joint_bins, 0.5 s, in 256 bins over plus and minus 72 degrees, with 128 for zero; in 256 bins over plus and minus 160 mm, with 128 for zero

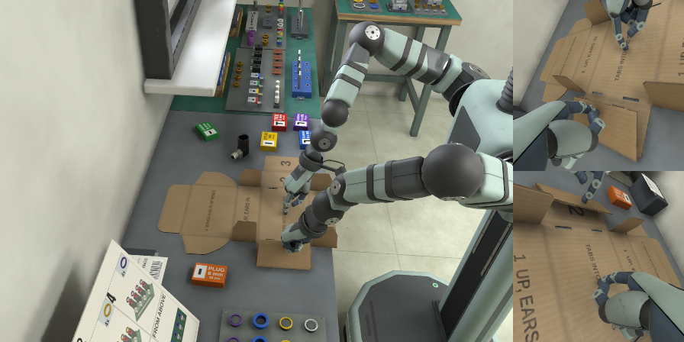R joints 113 12 51 101 39 5 -30, 487 -27 21, -20 -9 -98, 86 46 -22, 0, tips 27 65 79, 24 92 102, 5 34 54, -8 32 50. L joints 130 27 26 109 24 -6 -43, 490 182 52, -23 12 -97, -85 46 26, 0, tips 27 -65 79, 23 -91 102, 4 -34 54, -8 -32 50. Torso joints 654. Base. Camera 585 909 936, 2 -76 -66, -100 -6 3

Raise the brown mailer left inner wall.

128 128 128 128 128 128 128 0 128 128 128 128 128 128 128 128 128 128 128 128 121 125 129 126 126 133 129 0 128 128 128 129 127 127 128 128 128 128 128 128 128 128 128 128
